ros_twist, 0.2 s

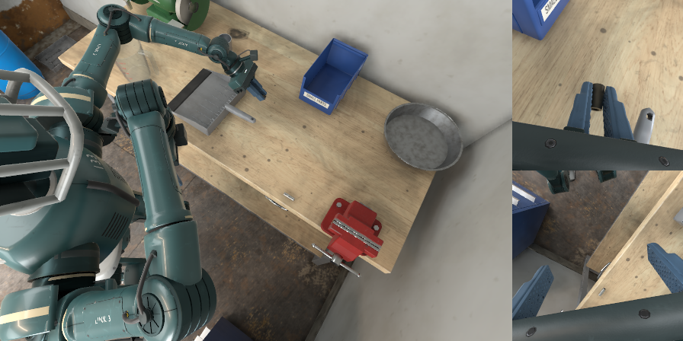R 283 55 1215, 0 0 -100, 0 100 0, 110. L 558 360 1000, 61 -38 -69, -54 -84 -1, 14. Camera 400 -237 1781, 10 37 -92, 98 -19 3

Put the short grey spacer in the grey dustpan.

right_twist: {linear: {x: 0.000, y: 0.000, z: 0.000}, angular: {x: 0.00, y: 0.00, z: 0.00}}
right_gripper: {position: 0.110}
left_twist: {linear: {x: -0.226, y: 0.088, z: 0.000}, angular: {x: 0.02, y: 0.06, z: -0.30}}
left_gripper: {position: 0.000}
